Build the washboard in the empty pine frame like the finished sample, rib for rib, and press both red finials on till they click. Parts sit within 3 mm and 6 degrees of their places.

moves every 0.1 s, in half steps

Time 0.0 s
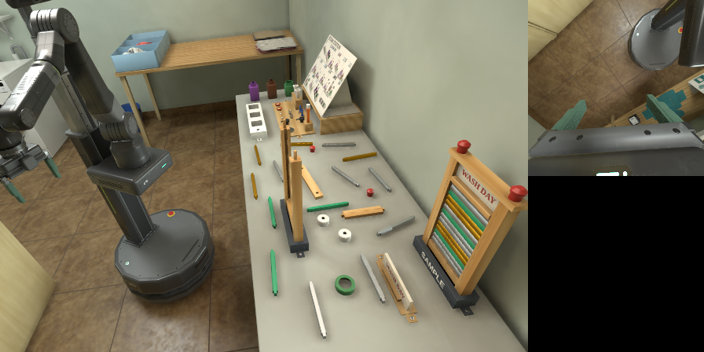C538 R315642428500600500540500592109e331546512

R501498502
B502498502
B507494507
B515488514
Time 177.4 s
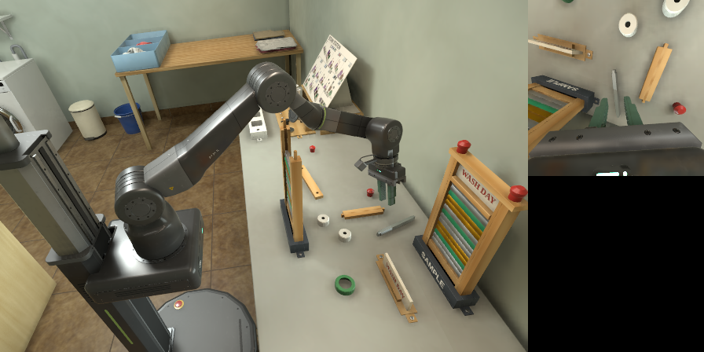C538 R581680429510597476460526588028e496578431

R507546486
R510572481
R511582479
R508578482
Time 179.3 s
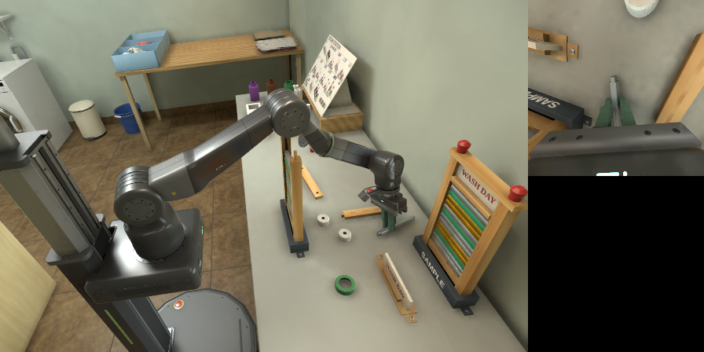C538 R585705423510597476460526588014e504595429

R494446500
R487416501
R474398501
R462386502
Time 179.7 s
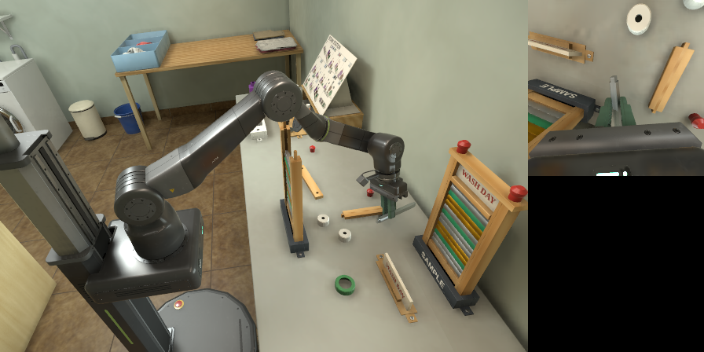C538 R582687424511597477460526588014e499582428

R452384500500500500500
R446384499
R442386501500498500500
R438388502501490502500
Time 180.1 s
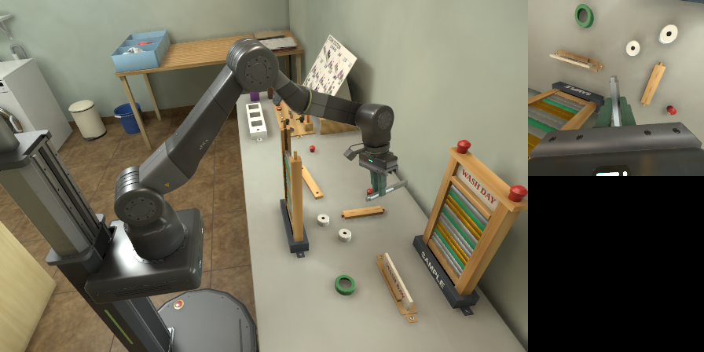C538 R570662424511597477458526587014e486562426

R436390503503480503500
R435392504504468505500
R432392504504460505500
R432392504504454505500
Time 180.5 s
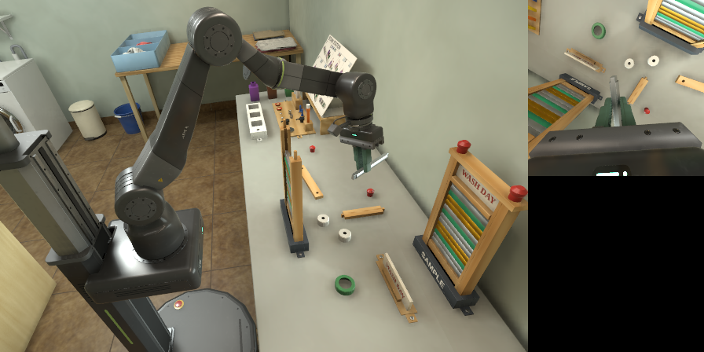C538 R556639425514597483438522575014e468543422

R432394504505448503500
R432396504504446502500
R429396504503444500500
R423398504503444500500
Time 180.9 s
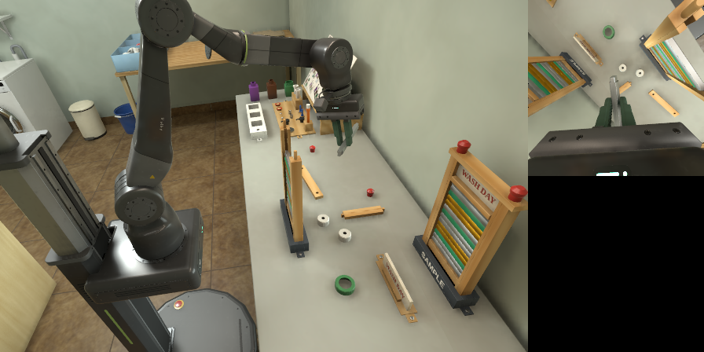C538 R541617426519598492413520544014e448530415

R418404503504446499500
R408414501503448497500
R400430498502448496500
R393462496500454494500
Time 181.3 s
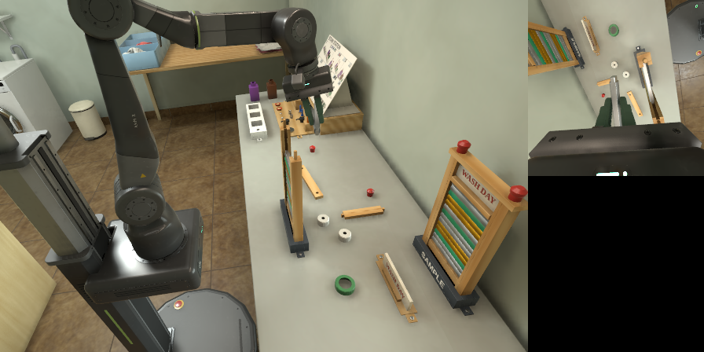C538 R522601426523597502403522509014e424522406

R394494492500460494500
R422524494500472497500
R456540496502482499500
R483538499500490500500
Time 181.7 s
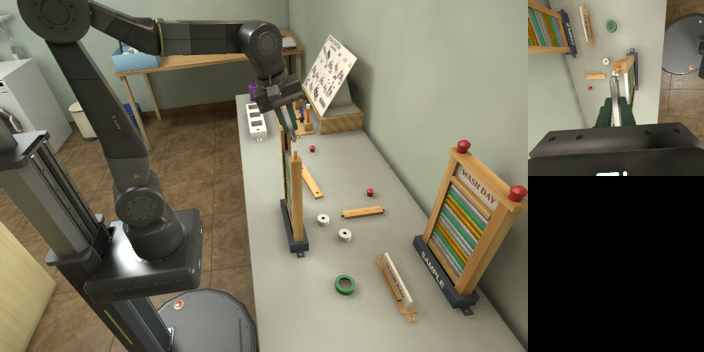C538 R507606425524597507404525490014e408521399

R496524498
R500510500
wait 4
R500500500
hold
R502500499
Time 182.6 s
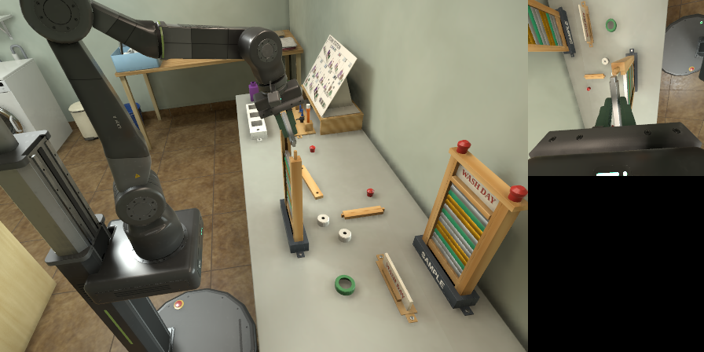C538 R507608425524597507404525490014e409521399

hold
R500500500
hold
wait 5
R500516500
